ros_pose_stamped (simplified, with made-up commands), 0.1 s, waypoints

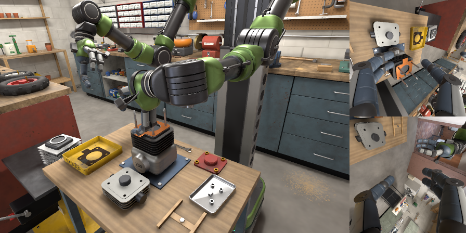R 690 -200 395, 39 72 -57, -14 66 74, 58, tips 0 -38 145, 12 38 146, -12 38 146. L 713 -3 311, -5 -62 -78, -5 -78 62, 58, tips 0 38 145, 12 -37 147, -12 -37 146. Base. Camera 1027 395 549, -70 -56 -44, -61 79 -4
right_pose: {position: {x: 0.6899, y: -0.1998, z: 0.3948}, orientation: {x: 0.020, y: 0.886, z: 0.414, w: 0.210}}
right_gripper: {position: 0.0585}
right_thumb: {thumb_x: 0.0000, thumb_y: -0.0375, thumb_z: 0.1451}
right_index: {index_x: 0.0115, index_y: 0.0381, index_z: 0.1463}
right_middle: {middle_x: -0.0115, middle_y: 0.0380, middle_z: 0.1462}
left_pose: {position: {x: 0.7131, y: -0.0035, z: 0.3110}, orientation: {x: 0.944, y: -0.031, z: -0.018, w: 0.329}}
left_gripper: {position: 0.0582}
left_thumb: {thumb_x: 0.0000, thumb_y: 0.0383, thumb_z: 0.1454}
left_index: {index_x: 0.0115, index_y: -0.0369, index_z: 0.1466}
left_middle: {middle_x: -0.0115, middle_y: -0.0372, middle_z: 0.1464}
base: {forward: 0.0000, left: 0.0000, turn_left: 0.000}

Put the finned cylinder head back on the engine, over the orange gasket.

right_pose: {position: {x: 0.7558, y: -0.1872, z: 0.3948}, orientation: {x: 0.385, y: 0.721, z: 0.553, w: 0.160}}
right_gripper: {position: 0.0545}
right_thumb: {thumb_x: 0.0000, thumb_y: -0.0362, thumb_z: 0.1455}
right_index: {index_x: 0.0115, index_y: 0.0355, index_z: 0.1468}
right_middle: {middle_x: -0.0115, middle_y: 0.0354, middle_z: 0.1466}
left_pose: {position: {x: 0.7265, y: 0.0118, z: 0.3150}, orientation: {x: 0.933, y: -0.015, z: -0.007, w: 0.358}}
left_thumb: {thumb_x: 0.0000, thumb_y: 0.0383, thumb_z: 0.1453}
left_index: {index_x: 0.0115, index_y: -0.0362, index_z: 0.1474}
left_middle: {middle_x: -0.0115, middle_y: -0.0364, middle_z: 0.1470}
base: {forward: -0.0001, left: 0.0000, turn_left: 0.000}
